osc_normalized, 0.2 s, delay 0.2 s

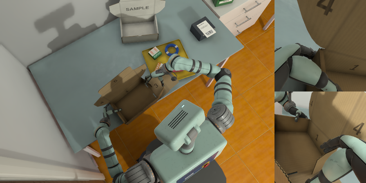R 455 -123 919, -27 27 -93, 66 75 3, 81, tips 13 -10 103, 18 89 104, 4 89 105. L 495 131 833, 9 -97 -22, -92 -17 35, 81, tips 22 12 101, 18 -89 104, 3 -89 105. Base. Camera 46 227 2256, 30 -17 -94, -55 -84 -2

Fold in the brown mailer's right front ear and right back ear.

[0.057, -0.211, 0.005, 0.077, 0.082, -0.192, -1.00, -0.001, 0.006, -0.001, 0.000, 0.000, 0.000, 0.000, 0.000, 0.000, 0.000, 0.000, 0.000, 0.000, 0.000, 0.000, -0.83, 0.000, 0.000, 0.000, 0.000, 0.000, 0.000, 0.000, 0.000, 0.000, 0.000, 0.000, 0.000]
